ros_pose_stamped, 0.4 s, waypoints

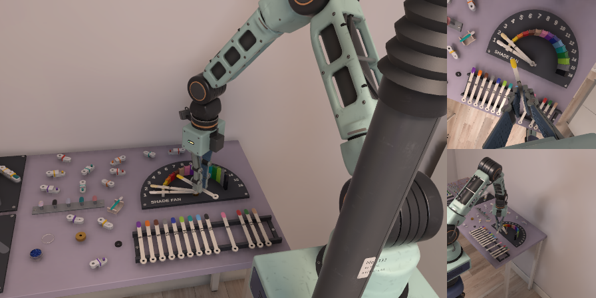R 492 161 893, -1 0 -100, 63 -77 -1, 9. Base. Camera -345 382 1626, 77 -25 -58, -25 -96 9
pose: {position: {x: 0.4923, y: 0.1611, z: 0.8927}, orientation: {x: -0.942, y: -0.336, z: 0.006, w: 0.002}}
gripper: {position: 0.0087}
base: {forward: 0.0000, left: 0.0000, turn_left: 0.000}

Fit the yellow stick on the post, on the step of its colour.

pose: {position: {x: 0.5871, y: 0.1990, z: 0.8846}, orientation: {x: -0.865, y: -0.501, z: 0.000, w: 0.001}}
gripper: {position: 0.0000}
